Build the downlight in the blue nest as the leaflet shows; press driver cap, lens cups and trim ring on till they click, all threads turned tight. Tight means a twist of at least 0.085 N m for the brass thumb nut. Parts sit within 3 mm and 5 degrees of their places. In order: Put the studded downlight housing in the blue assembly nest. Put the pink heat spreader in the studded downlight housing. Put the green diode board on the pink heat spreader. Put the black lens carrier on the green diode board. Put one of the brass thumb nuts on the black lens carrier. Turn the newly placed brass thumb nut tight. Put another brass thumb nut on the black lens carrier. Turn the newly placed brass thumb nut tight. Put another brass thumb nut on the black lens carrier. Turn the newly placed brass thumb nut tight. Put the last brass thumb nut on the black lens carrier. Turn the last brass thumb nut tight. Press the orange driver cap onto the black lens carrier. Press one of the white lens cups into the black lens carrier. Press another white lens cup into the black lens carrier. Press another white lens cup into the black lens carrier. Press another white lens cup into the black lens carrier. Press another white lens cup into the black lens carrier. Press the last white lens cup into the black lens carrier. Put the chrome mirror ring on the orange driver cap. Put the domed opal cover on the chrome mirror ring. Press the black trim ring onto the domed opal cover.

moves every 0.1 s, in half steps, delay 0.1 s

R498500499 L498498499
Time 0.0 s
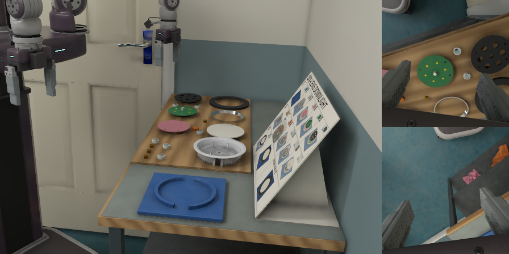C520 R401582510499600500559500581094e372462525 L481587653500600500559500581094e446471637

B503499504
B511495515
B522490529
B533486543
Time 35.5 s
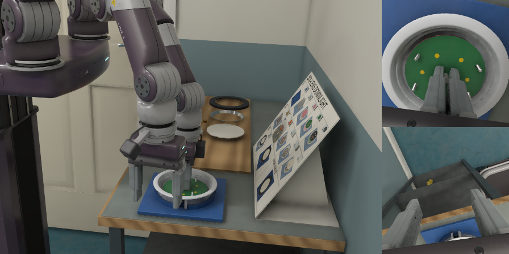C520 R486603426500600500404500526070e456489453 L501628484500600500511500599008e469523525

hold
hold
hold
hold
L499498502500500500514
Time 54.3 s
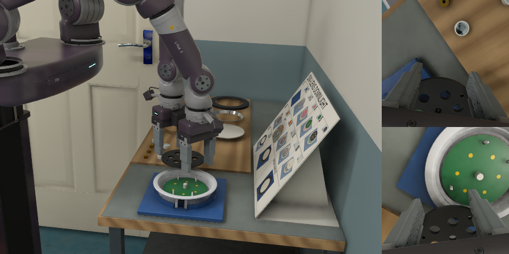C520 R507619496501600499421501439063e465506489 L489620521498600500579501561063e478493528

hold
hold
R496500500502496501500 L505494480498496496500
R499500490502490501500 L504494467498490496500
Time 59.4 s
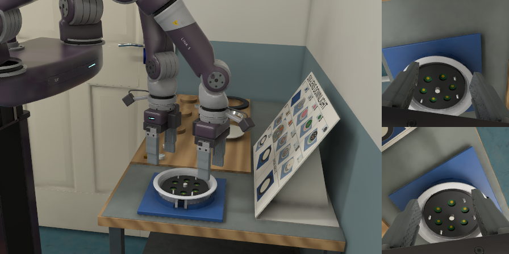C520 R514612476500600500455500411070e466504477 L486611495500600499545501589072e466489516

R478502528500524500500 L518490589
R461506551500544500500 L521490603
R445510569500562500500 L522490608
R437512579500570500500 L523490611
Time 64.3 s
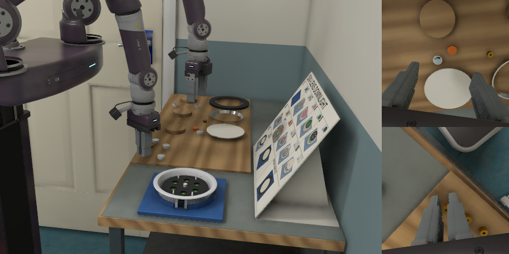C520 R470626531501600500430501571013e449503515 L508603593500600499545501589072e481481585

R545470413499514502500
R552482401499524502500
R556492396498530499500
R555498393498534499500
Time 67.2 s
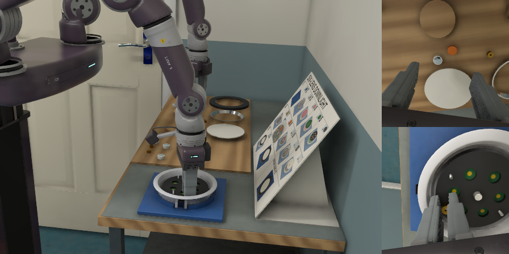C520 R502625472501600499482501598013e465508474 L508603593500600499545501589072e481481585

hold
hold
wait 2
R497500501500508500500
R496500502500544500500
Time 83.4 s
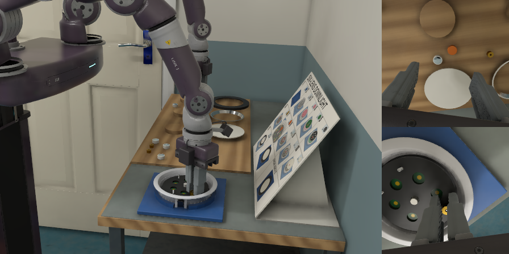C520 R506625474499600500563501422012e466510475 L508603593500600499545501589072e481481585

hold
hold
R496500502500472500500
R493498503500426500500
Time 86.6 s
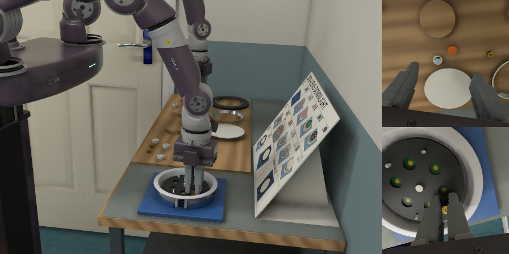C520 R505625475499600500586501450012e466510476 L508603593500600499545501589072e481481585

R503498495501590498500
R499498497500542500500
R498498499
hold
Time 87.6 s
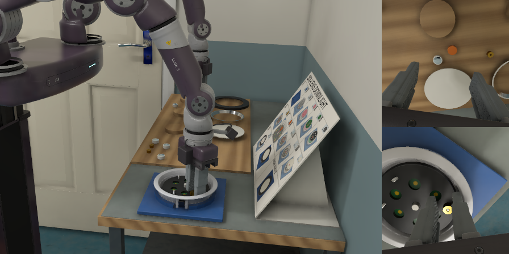C520 R506625474499600501559501419017e467511475 L508603593500600499545501589072e481481585

hold
R496498500500474500500
R492498502500426500500
R490498505501394498500
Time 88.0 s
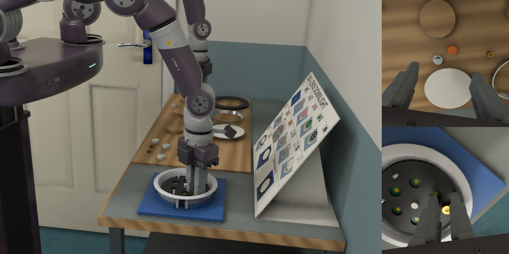C520 R506625474499600500577501437017e466510475 L508603593500600499545501589072e481481585

R489498503501386498500
R490498501498382499500
R489498498498382499500
R488498497500382500500
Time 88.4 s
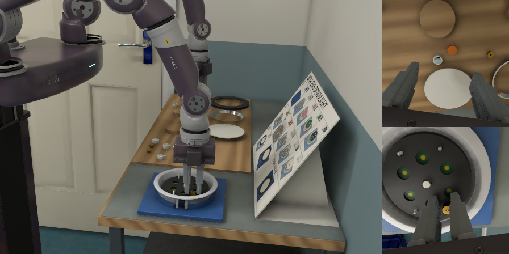C520 R504625475500600500598500518017e466509476 L508603593500600499545501589072e481481585

R490498494500384500500
R493498493499384502500
R493498493499384502500
R494498491500388500500
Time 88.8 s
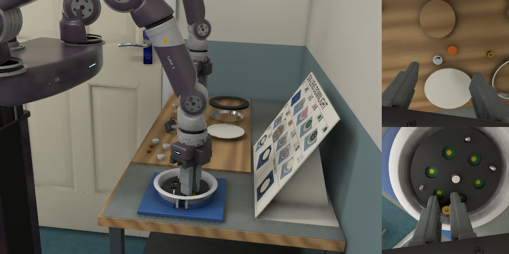C520 R502625474499600499548501588017e465509475 L508603593500600499545501589072e481481585

R494498491500402500500
R495498492500418500500
R499498494500442500500
R500500496500466500490
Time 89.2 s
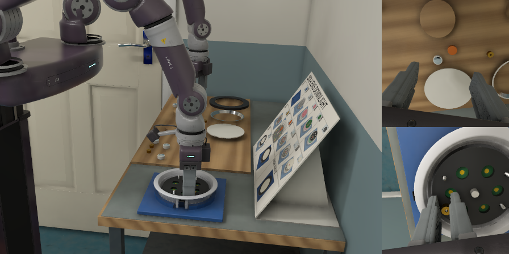C520 R502625472500600500489500599017e465508474 L508603593500600499545501589072e481481585

R499500497500486500500
hold
R497498498500500500500
R497498501500526500500
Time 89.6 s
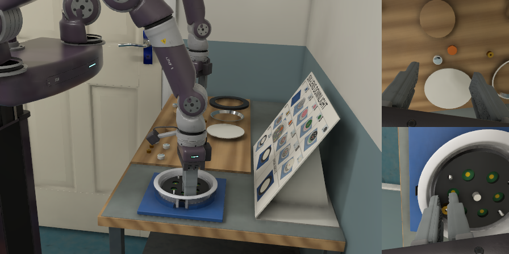C520 R502625472500600500482500598013e465508474 L508603593500600499545501589072e481481585

R497498505500574500500
R500498507500608500500
R502500508500618500500
R503500507501618498500
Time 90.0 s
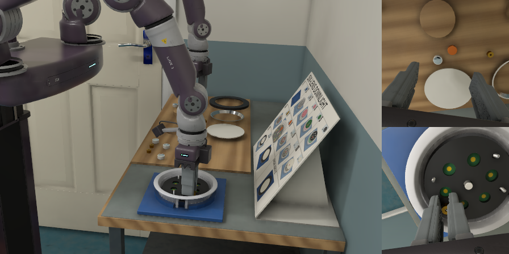C520 R502625474499600500550501587013e466509475 L508603593500600499545501589072e481481585

R503500507501620498500
R504498505501618498500
R506498501501618498500
R507498500501618498500
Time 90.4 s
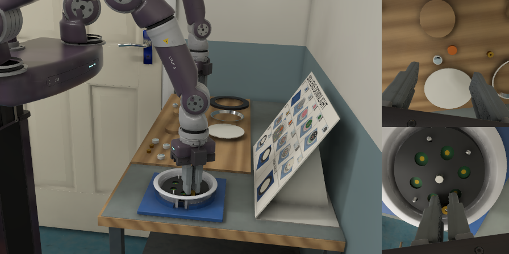C520 R504625475499600500599501515013e466509476 L508603593500600499545501589072e481481585

R508498498501618498500
R507498497501618498500
R506498494501618498500
R503498495500594500510
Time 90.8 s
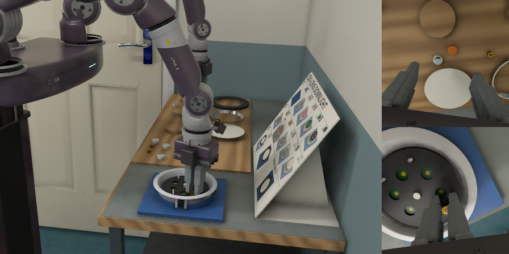C520 R506625474499600501574501432013e466510475 L508603593500600499545501589072e481481585

R502498497500546500504
hold
hold
R496500500500472500500
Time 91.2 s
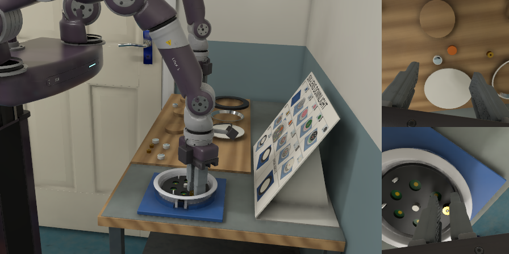C520 R506625474499600501558501419017e467510475 L508603593500600499545501589072e481481585

R492498502500426500500
R491498504501394498500
R489498503501384498500
R489498503498382499500
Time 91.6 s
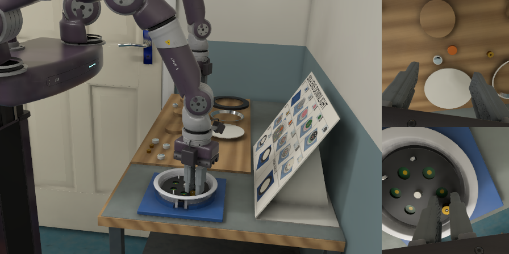C520 R505625475500600501597501475017e466510476 L508603593500600499545501589072e481481585

R488498500498384499500
R489498495500382500500
R490498494500384500500
R491500492499386502500
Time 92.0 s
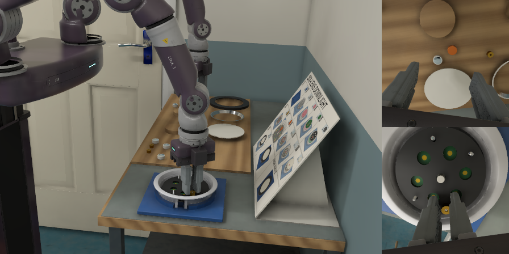C520 R503625474500600500581500559017e466509476 L508603593500600499545501589072e481481585

R493500493499384502500
R495498492500390500500
R495498492500398500500
R495498492500420500500
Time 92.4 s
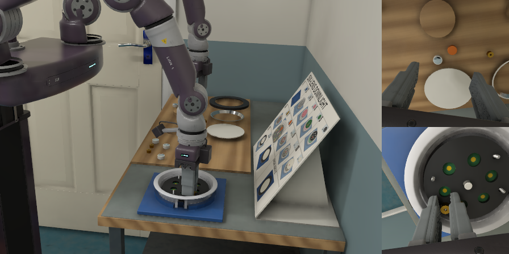C520 R502625473500600500512500599017e465508475 L508603593500600499545501589072e481481585

R497498493500442500500
R498498496500466500490
hold
R498498499
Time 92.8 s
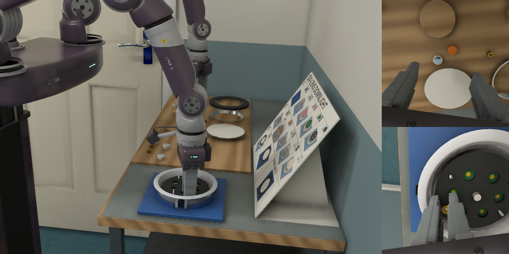C520 R502625472500600500482500598013e465508474 L508603593500600499545501589072e481481585

hold
R499498502500526500500
R500498504500574500500
R500498507500608500500
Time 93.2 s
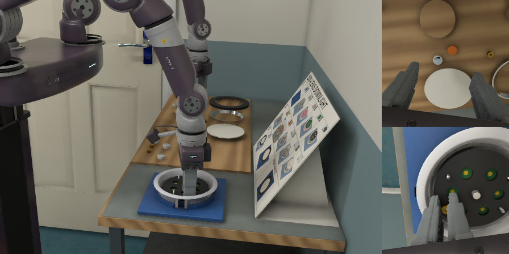C520 R502625473499600500509500600013e465508475 L508603593500600499545501589072e481481585

R500498507500616500500
R503498507500618500500
R504498505501618498500
R504498505501602498500
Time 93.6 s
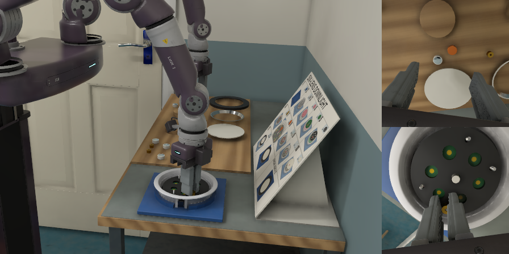C520 R503625474499600500582501557013e466509476 L508603593500600499545501589072e481481585

R497498498500484500500
hold
hold
hold
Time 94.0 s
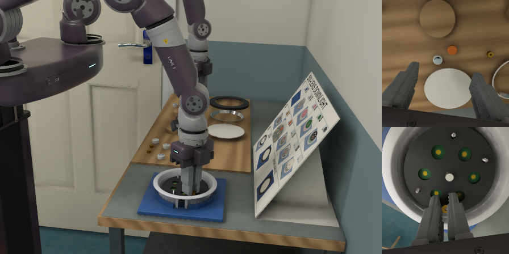C520 R503625474499600500578501563012e466509476 L508603593500600499545501589072e481481585

hold
hold
hold
R500498500500524500500
R502498504501546498500
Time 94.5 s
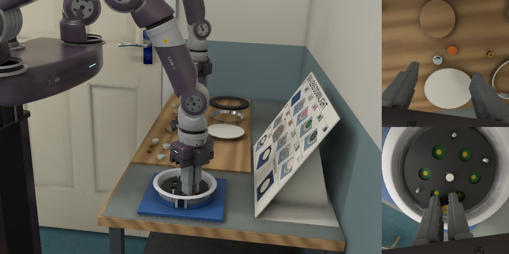C520 R503625474499600500579501561012e466509476 L508603593500600499545501589072e481481585

R503498502501552498500
R503498502501550498500
R498498499500492500500
hold
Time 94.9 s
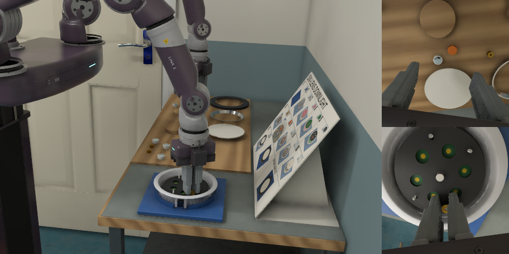C520 R503625475499600500595500533013e466509476 L508603593500600499545501589072e481481585

R497498498500486500500
hold
hold
R496498500500500500510 L497498508
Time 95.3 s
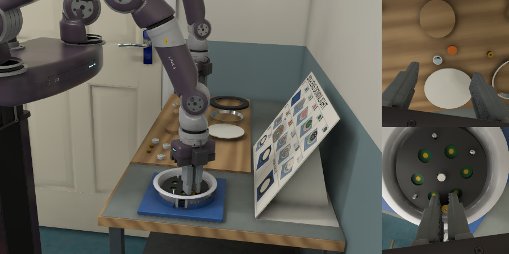C520 R503625475499600500590501544012e466509476 L508603593500600499545501589072e481481585

R496498500500500500505 L497498520
R497494498 L498498534
R497488501 L500498542
R496476507500498500500 L500498538
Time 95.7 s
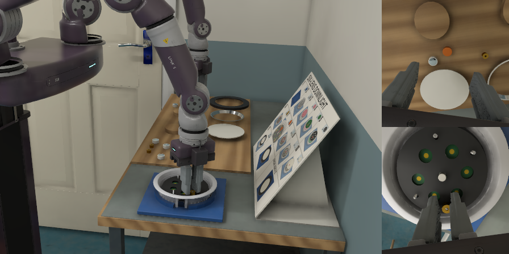C520 R503625475499600500590501544017e465508476 L508603598500600499545501589072e480482590

R489468517500496500500 L499496525
R480472539500488500500 L497496512
R470480564500482500500
R462492584500476500500
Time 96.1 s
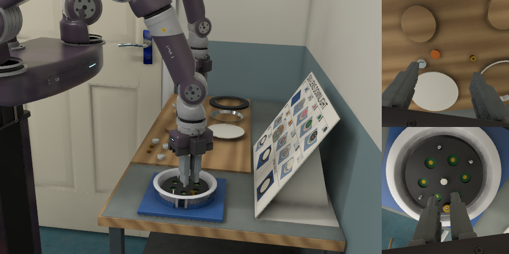C520 R500619481500600500587501550017e463502482 L508603603500600499545501589072e480482592

R456502597500472500517
R453506605502470501500
R453508605502470501500
R452508604503470499500
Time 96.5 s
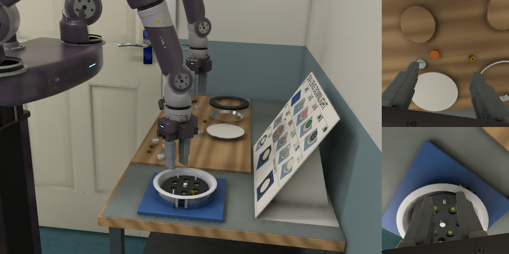C520 R492620503500600499575501566034e459501497 L508603603500600499545501589072e480482592

R453506602503470499500
R454506604502470501500
R453506605502470501500
R454506601503472499500
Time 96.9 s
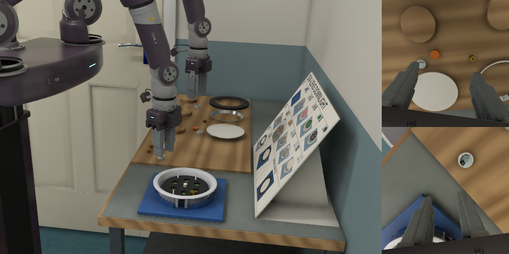C520 R482621525500600499558501581034e453502513 L508603603500600499545501589072e480482592

R459506592503474499500
R468504570502480501500
R476502546502486501500
R491500522
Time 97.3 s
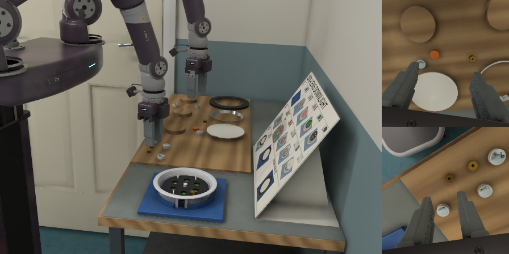C520 R474623543500600499543501590034e448504522 L508603603500600499545501589072e480482592

R496500507
hold
hold
R497510498500500500490
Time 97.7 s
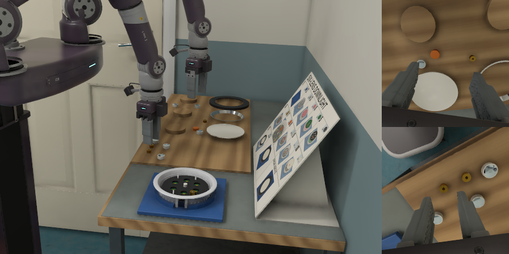C520 R474623545500600500542500591034e447505523 L508603603500600499545501589072e480482592

R497522498
R497532498
R498534496
R499524497
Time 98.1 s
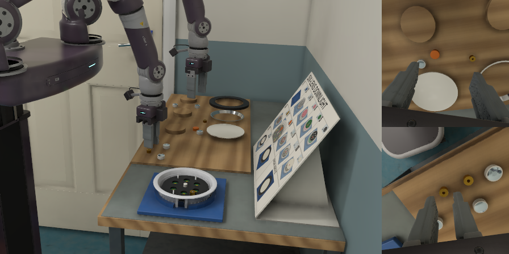C520 R473629544500600500542501591024e449510524 L508603603500600499545501589072e480482592

R498514499
hold
hold
R498498499
